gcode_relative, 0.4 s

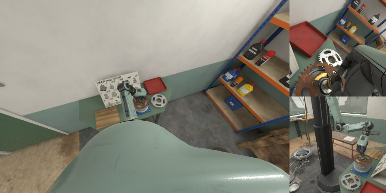R 582 -98 197, -1 0 -100, 9 -100 0, 8, tips 22 36 128, 24 73 130, 8 52 89, -13 48 79. Base. Head -14 58. Camera 98 -17 992, 52 -13 -85, -24 -97 0

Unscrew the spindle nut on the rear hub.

G91 G1 X1.1 Y-1.3 Z0.4 A-0.1 B0.1 C33.0 S0.0
M100 (thumb) -0.1 2.5 -0.3
M100 (index) 0.7 -2.8 -0.8
M100 (middle) 0.0 0.1 -4.9
M100 (ring) 0.0 1.1 -4.2
